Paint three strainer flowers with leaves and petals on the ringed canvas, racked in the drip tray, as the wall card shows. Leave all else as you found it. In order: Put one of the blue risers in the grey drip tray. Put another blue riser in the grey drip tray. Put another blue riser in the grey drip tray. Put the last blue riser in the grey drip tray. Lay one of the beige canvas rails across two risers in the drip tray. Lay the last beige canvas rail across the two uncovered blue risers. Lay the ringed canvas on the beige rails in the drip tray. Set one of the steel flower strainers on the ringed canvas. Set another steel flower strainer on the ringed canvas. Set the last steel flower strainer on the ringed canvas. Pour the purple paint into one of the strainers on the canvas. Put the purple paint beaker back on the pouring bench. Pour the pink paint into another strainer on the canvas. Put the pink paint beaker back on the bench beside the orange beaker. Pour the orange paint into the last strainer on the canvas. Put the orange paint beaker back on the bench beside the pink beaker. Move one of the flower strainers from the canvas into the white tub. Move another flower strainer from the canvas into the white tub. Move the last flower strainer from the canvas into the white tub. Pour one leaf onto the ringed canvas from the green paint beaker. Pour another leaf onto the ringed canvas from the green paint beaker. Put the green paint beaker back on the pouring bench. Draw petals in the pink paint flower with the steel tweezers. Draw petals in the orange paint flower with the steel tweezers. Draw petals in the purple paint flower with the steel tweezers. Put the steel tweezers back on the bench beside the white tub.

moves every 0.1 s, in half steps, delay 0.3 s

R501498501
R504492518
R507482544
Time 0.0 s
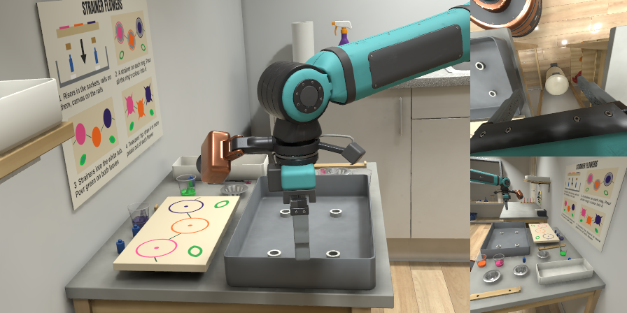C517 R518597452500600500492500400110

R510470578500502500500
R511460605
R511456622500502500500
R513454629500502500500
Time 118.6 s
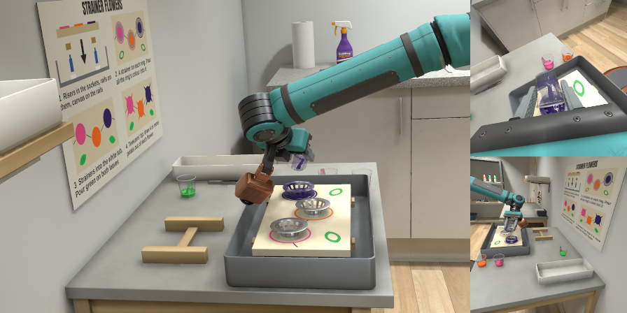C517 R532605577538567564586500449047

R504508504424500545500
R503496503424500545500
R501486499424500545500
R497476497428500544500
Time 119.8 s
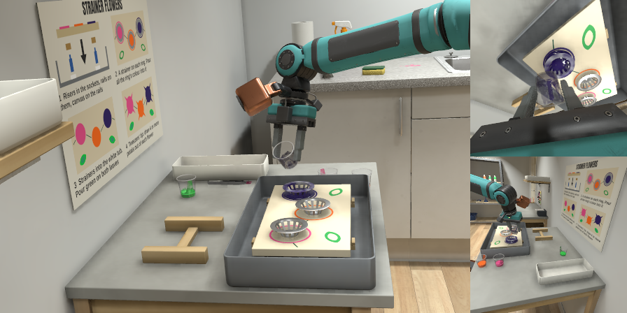C517 R517604577477593470579500439047

R361526486482534521500
R361526489483534523500
R361524489484534524500
R363524490486534523500
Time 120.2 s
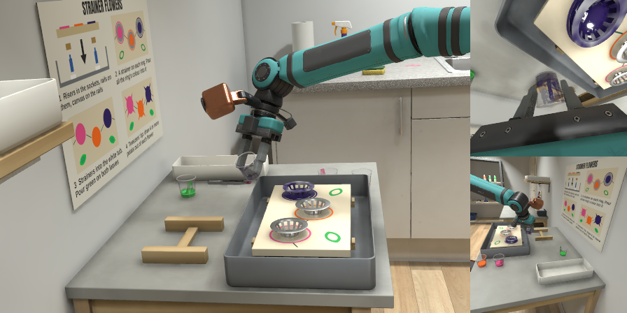C517 R493609576461586466566500425047

R363524490487534524500
R363524490487534524500
R361524492489534525500
R361524492490534527500
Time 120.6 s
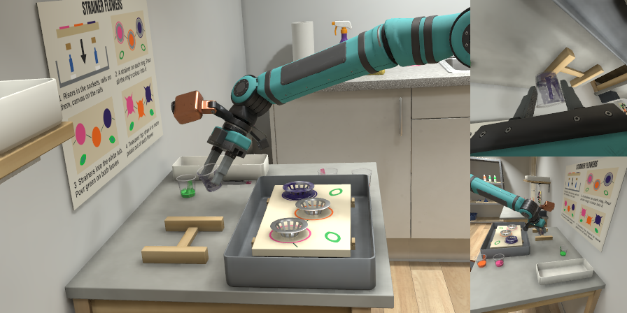C517 R469613575444576468549500413047

R363524493493534527500
R368526493494532525500
R393542492496526521500
R422560493496520516500
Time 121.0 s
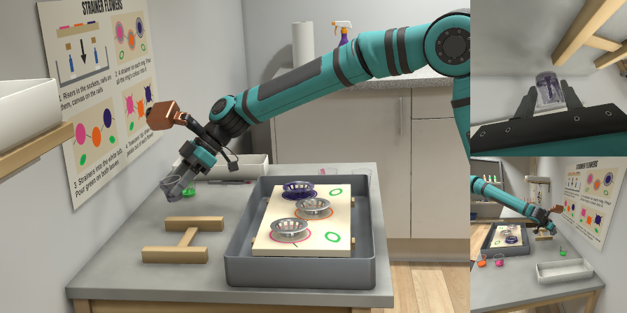C517 R445618575428565476531500405047

R458566494
R483556494499506504500
R496534496
R501514496
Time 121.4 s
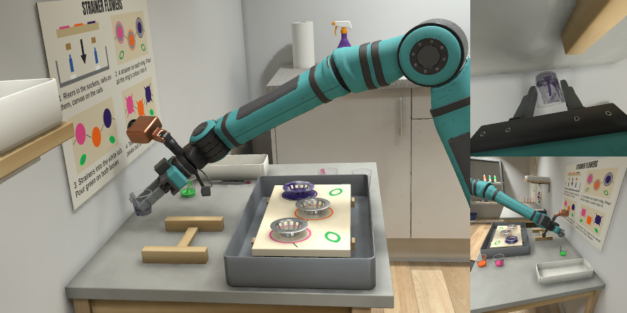C517 R429627574419557485518499402047

hold
hold
hold
hold
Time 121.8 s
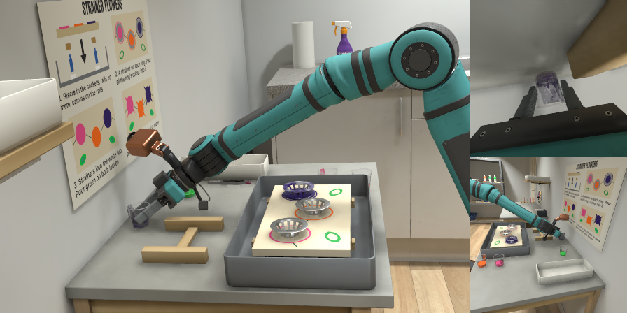C517 R429631574418556485517499402047

hold
R500496497
hold
hold
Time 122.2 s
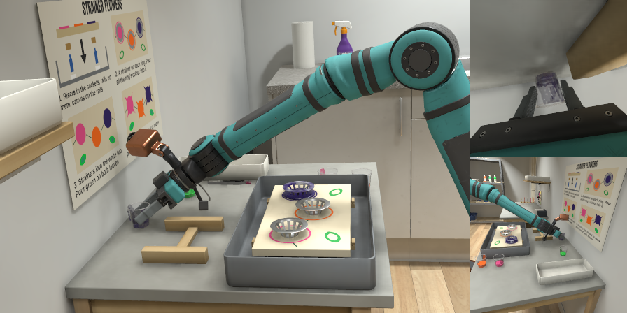C517 R429631574418556485517499402047

R501496496
hold
hold
hold
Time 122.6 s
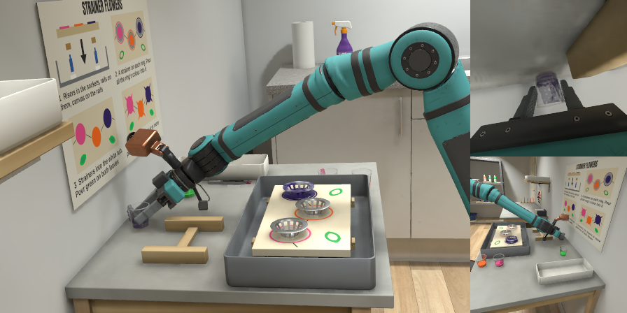C517 R429631574419556485518499402047

hold
hold
hold
R501498499501500501523
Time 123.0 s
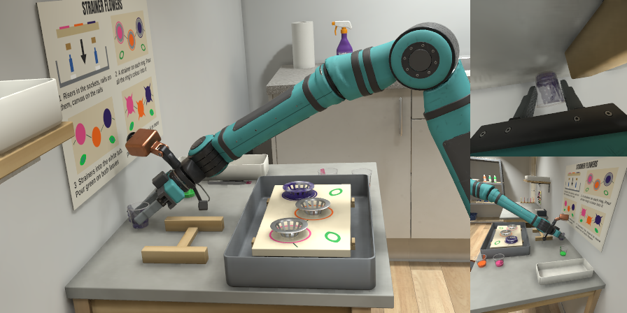C517 R429631573419556485518499402047

hold
hold
hold
hold
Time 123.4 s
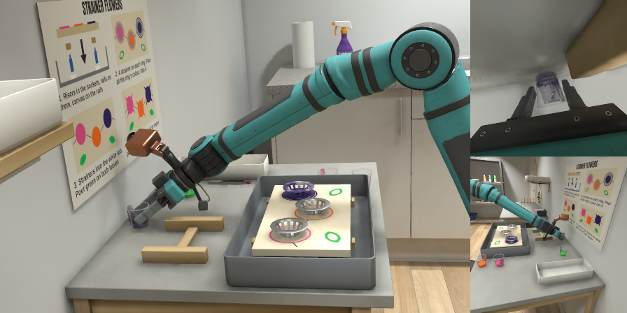C517 R429631573418556485517500402070

hold
R503468500
R506436500500498500500
R524402504500494500500
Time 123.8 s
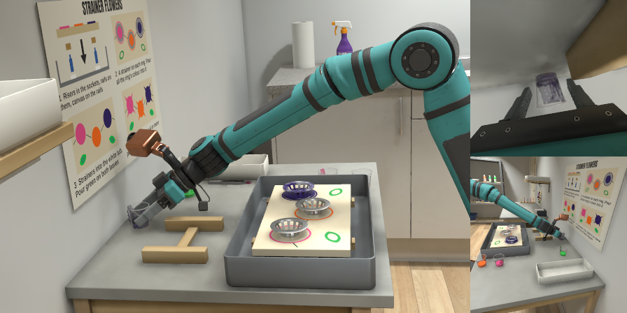C517 R429631573418556485518500402070

R548394511500488500500
R581412521500480500500
R609440530500472500500
R627470534500466500500
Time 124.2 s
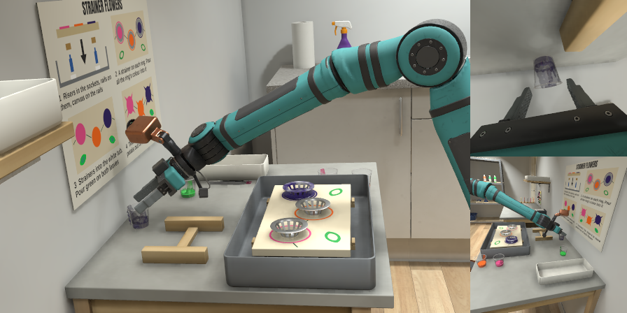C517 R432618574419556483521500402070

R634486535500462500500
R636494537500462500500
R637496535499462499500
R639498537499462499500
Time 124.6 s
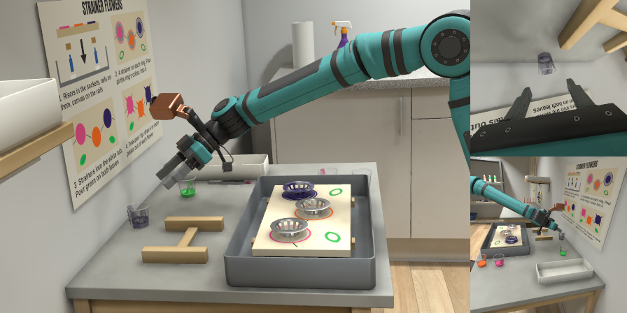C517 R452611580423556469538500407070

R640496538499462499500
R640498538500462500500
R640498538500462500500
R640496538500462500500
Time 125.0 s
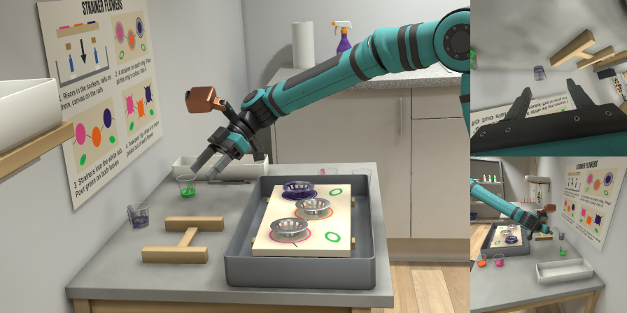C517 R475610587432556452557500418070

R640496538500462497500
R640496538500462497500
R640498538500462497500
R641498539500462500500
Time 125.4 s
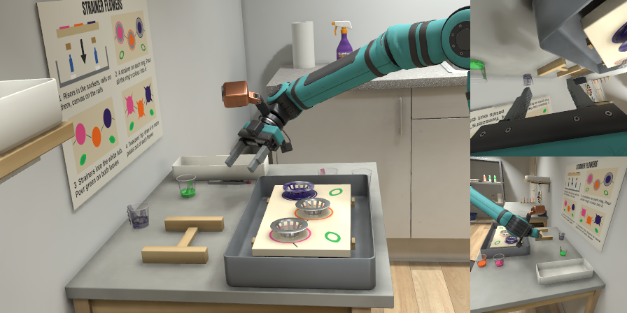C517 R499610594444555439574500432070

R641498539500462500500
R643496541500462500500
R640500541499462499500
R632516538499464499500
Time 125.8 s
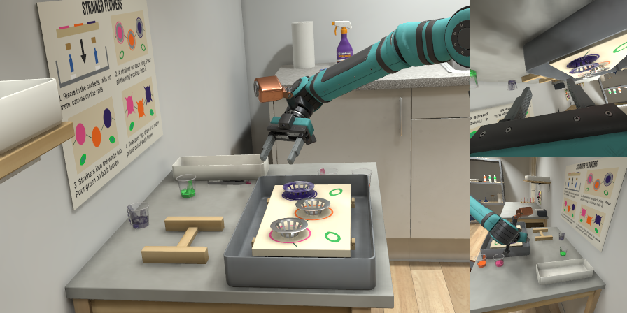C517 R524610600458556428587500450070

R616534534500468497500
R579550523500478497500
R542552511
R517540503500494500500
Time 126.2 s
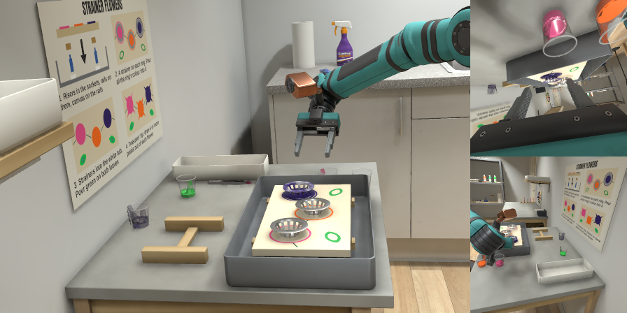C517 R546612607474555421595500469070

hold
hold
hold
R500498497
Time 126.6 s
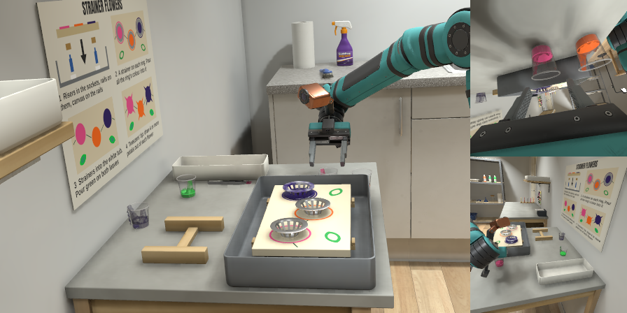C517 R552619609478555420597500474070

hold
hold
hold
R501514499
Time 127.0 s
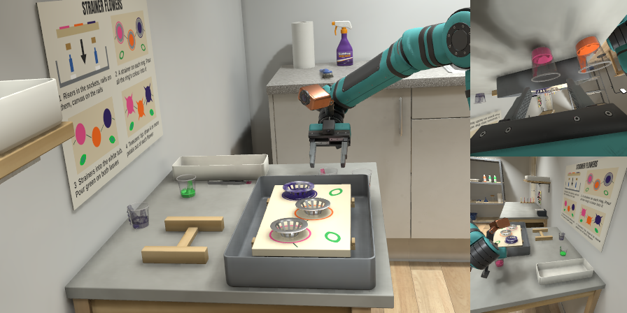C517 R552620609479556420597500474070

R503530500
R501544501
R501546501
R503542500
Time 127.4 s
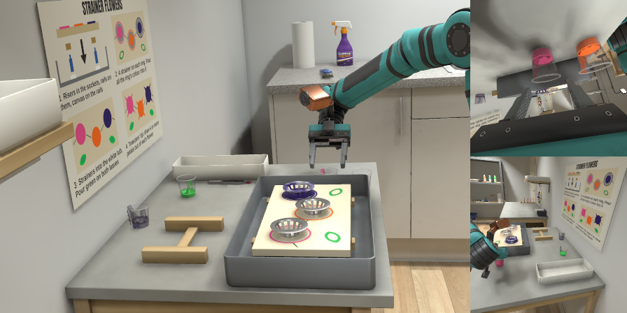C517 R552622609479556420597500474070

R503536500
R501524499
R501510499
hold
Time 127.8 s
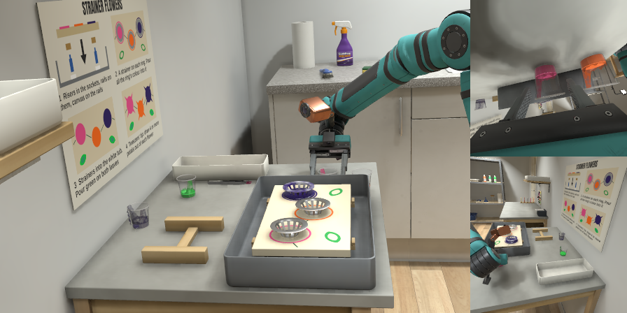C517 R552630609479555420597500474070

R501496499501500501497
hold
R501498499500500500497
hold
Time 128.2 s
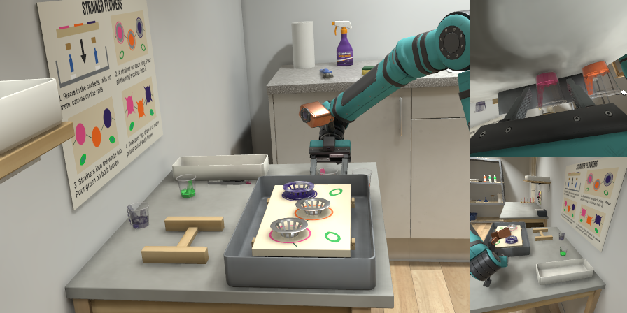C517 R552631610479556420597500474066

R501498499500500500497
hold
R501496499500500500497
hold
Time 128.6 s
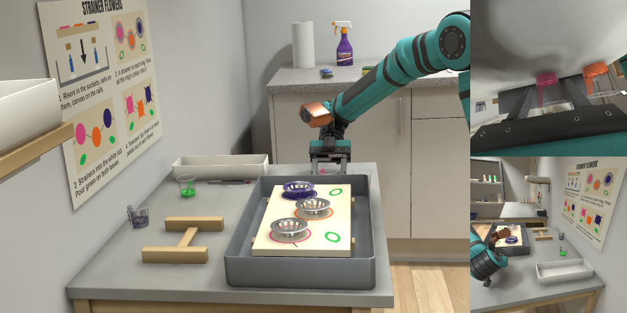C517 R552631610479556420597500474060

R501498499500500500497
hold
R503498497501500501497
hold
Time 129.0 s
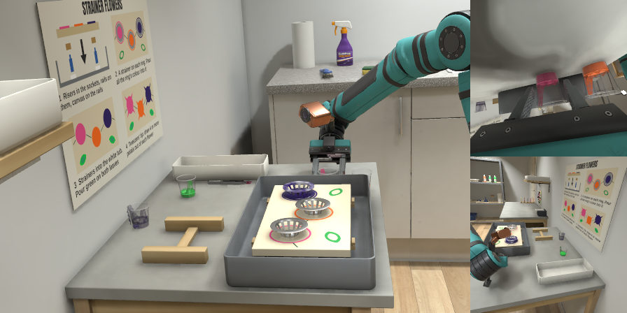C517 R552631610479555420597500474054

R501496499500500500497
hold
R501498499500500500497
hold
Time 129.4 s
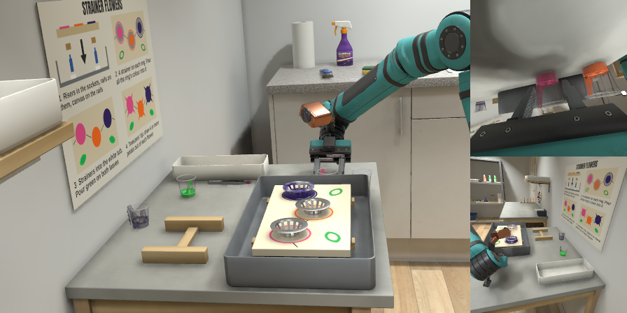C517 R552631610478556420597500474048

R503498497500500500497
hold
hold
hold
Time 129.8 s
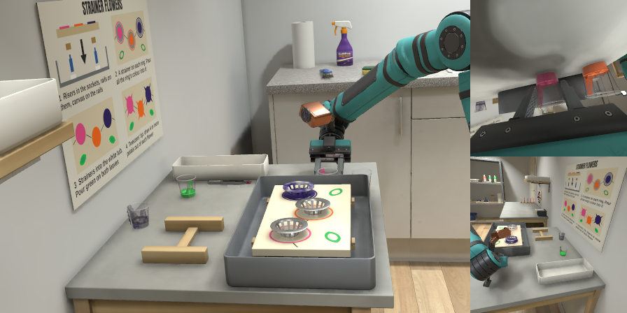C517 R552631610478556420597500474047

R500470497
R500442497
R497408486503496500500
R493392473507492499500
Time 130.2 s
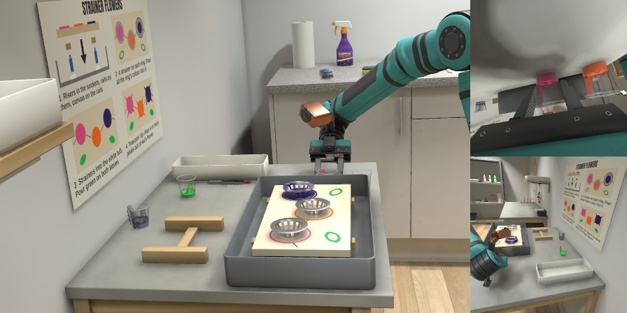C517 R552631610479555420597500474046

R482392451511484500500
R474402429516476499500
R466422410518470499500
R463438398521466499500
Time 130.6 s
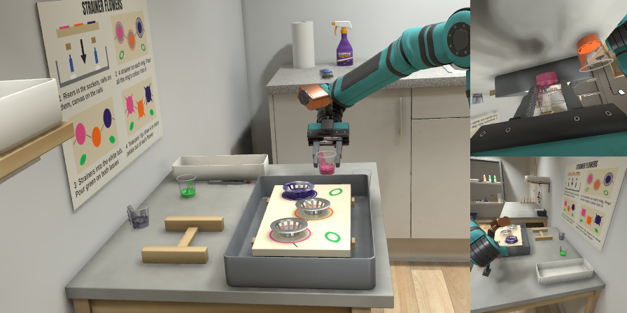C517 R550614606482558421598500478046

R459450391523464500500
R457456390524464501500
R456464388524464501500
R456468388525464503500
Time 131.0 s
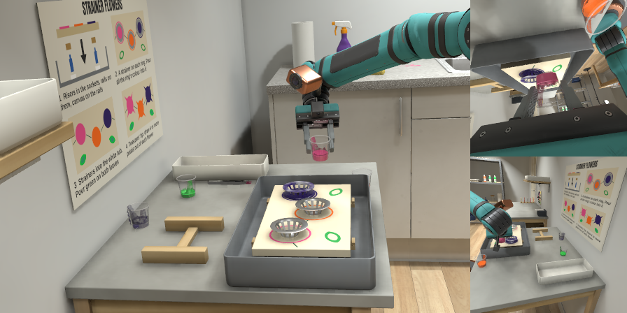C517 R544603590498568427600501498046

R453476388524462504500
R452482387524462507500
R450490385523462508500
R450498385524462510500
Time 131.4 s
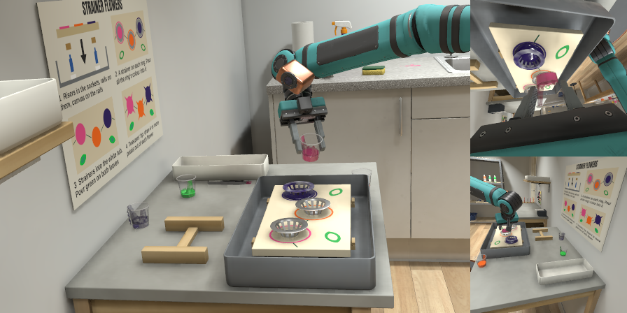C517 R536597570512578439598500520046

R450506385523460511500
R450512385524460513500
R448520385523462514500
R448526388521462516500
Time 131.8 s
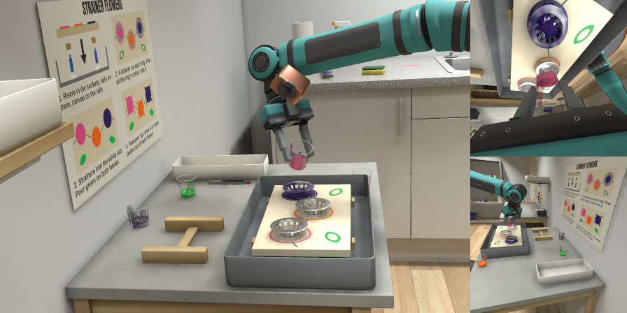C517 R527597551521587456590500543046

R449530393518464516500
R455534404514468514500
R467540431510478510500
R482544459506486506500
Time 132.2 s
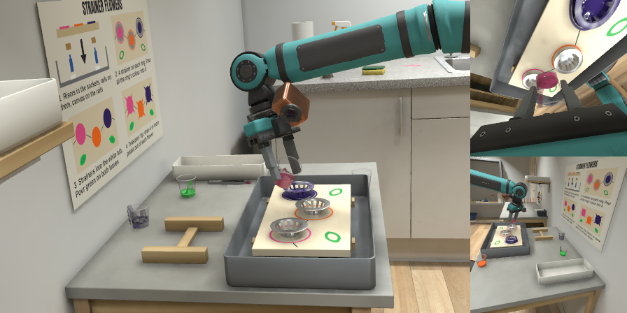C517 R517601532522594473578500563046

R492532483
R499516493500498503500
hold
R503498500
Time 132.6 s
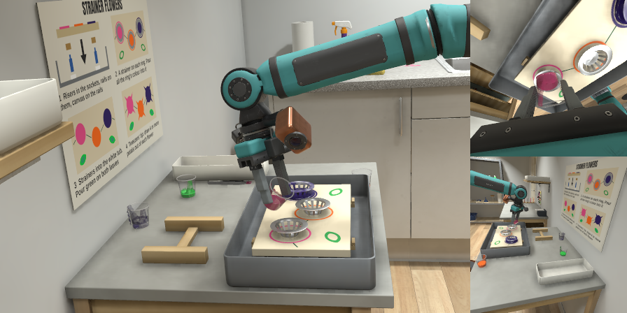C517 R513608522521596480571499571046

hold
hold
hold
R501498501
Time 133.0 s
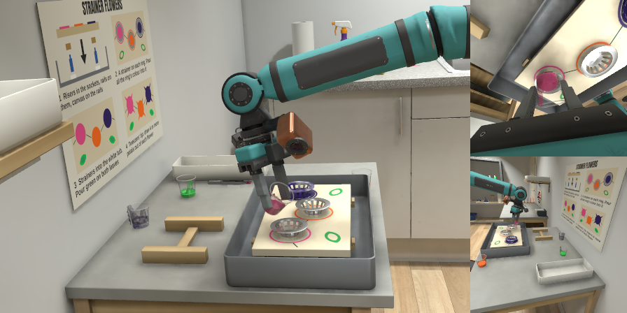C517 R513609522520596480571500571046

hold
R501498501
hold
hold
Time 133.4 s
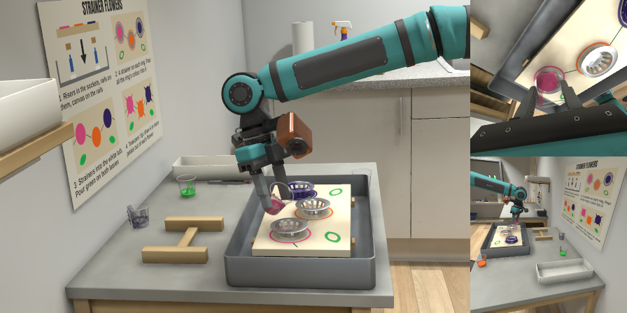C517 R513609522520596480571500571046

hold
hold
hold
R503498500503500503500
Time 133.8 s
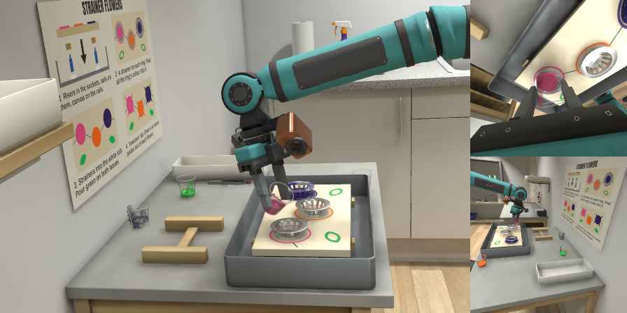C517 R513609522520596480571500571046

R501502501514500514500
R499506501528500528500
R501508501540500540500
R500508500545500545500
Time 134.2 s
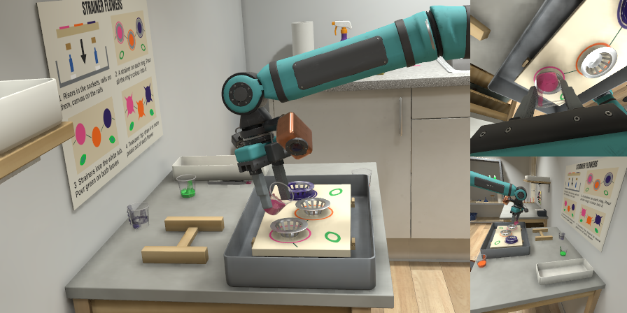C517 R513609523518597482571500571046

R501508499547500547500
R501504499547500547500
R504500499547500547500
R506494497545500548500
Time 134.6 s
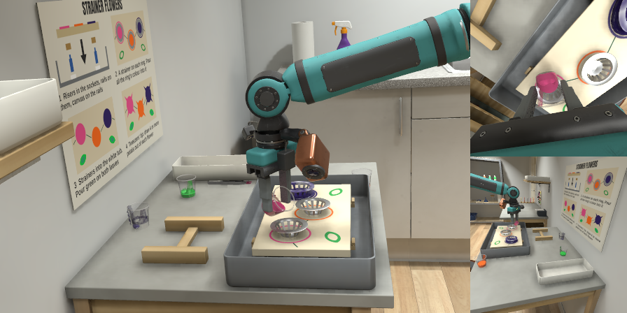C517 R512611523494600507571499571046

R506488494545498548500
R507478493545498548500
R508462492547498547500
R510448490544498544500
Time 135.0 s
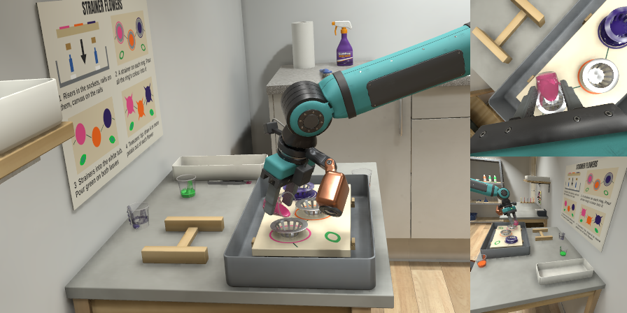C517 R513611523468588534571499570046

R510440490537498540500
R507444493530500533500
R506460494518500521500
R503480497510500510500
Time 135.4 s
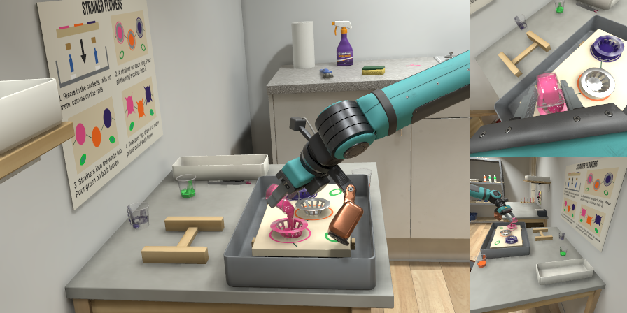C517 R514604521447565554571499571046

hold
hold
hold
hold
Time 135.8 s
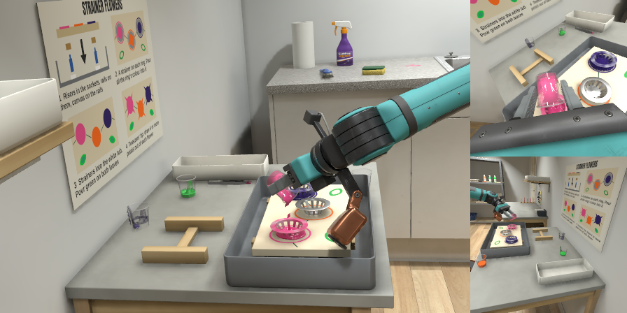C517 R515599520441555559571500571046

hold
hold
hold
hold
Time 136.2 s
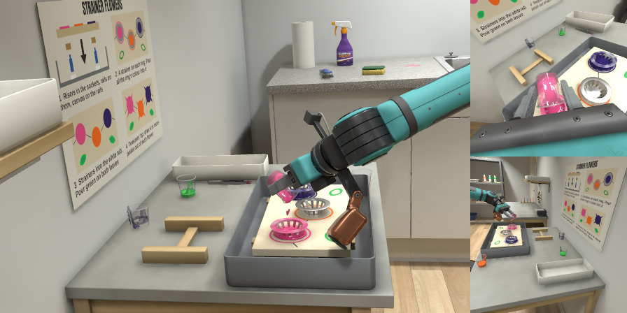C517 R515599521441555559571500571046

hold
hold
hold
hold
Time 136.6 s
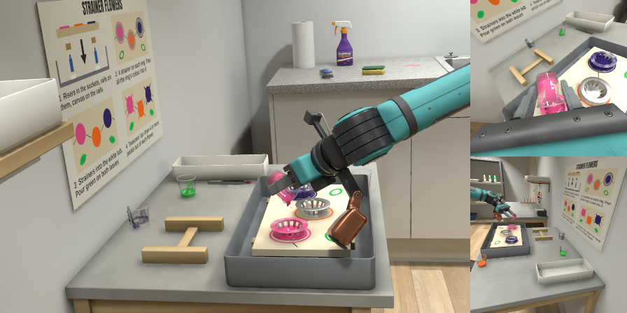C517 R515599521441555559571500571046

hold
hold
hold
hold
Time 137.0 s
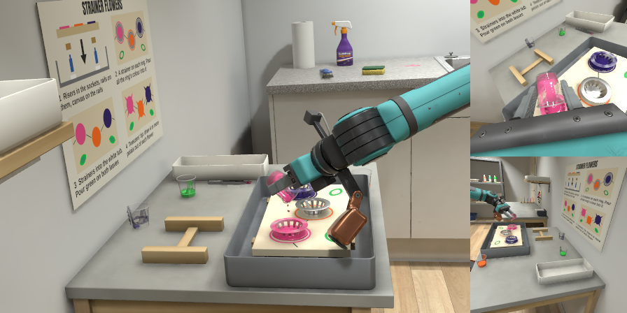C517 R515599521441555559571500571046

hold
hold
hold
hold
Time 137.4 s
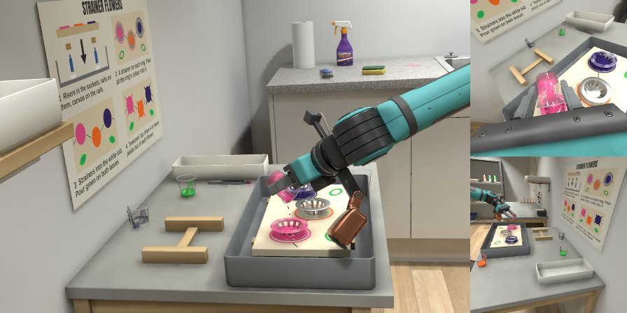C517 R515599521441555559571500571046

hold
hold
hold
hold
